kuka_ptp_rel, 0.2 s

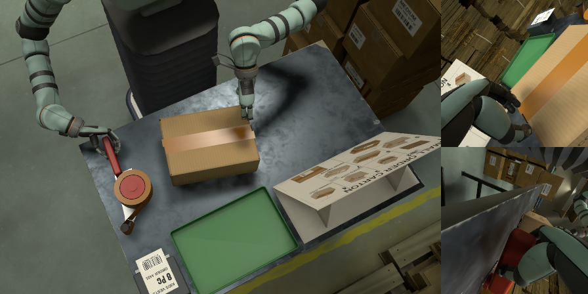R joints -22 29 9 103 -96 61 6, 341 -334 832, 89 6 -45, -8 100 -1, 16, tips 17 24 105, 17 53 105, 4 52 104. L joints 51 38 -55 118 62 -102 92, 446 61 968, 1 1 -100, -96 28 -1, 30, tips 13 -18 104, 18 -61 105, 3 -61 105. Torso joints 315. Base. Camera 912 -281 2092, -32 19 -93, 46 89 2

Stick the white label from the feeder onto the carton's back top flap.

R: PTP_REL {A1 0.27, A2 -0.56, A3 0.04, A4 -0.77, A5 -0.28, A6 0.41, A7 -0.81}
R: GRIP(15.2)
R: SET_thumb({thumb_x -2.5, thumb_y -19.6, thumb_z 7.0})
R: SET_index({index_x -0.4, index_y 12.0, index_z 4.3})
R: SET_middle({middle_x -0.2, middle_y 5.0, middle_z 1.0})
L: PTP_REL {A1 -0.03, A2 0.00, A3 -0.02, A4 -0.02, A5 -0.05, A6 0.05, A7 -0.03}
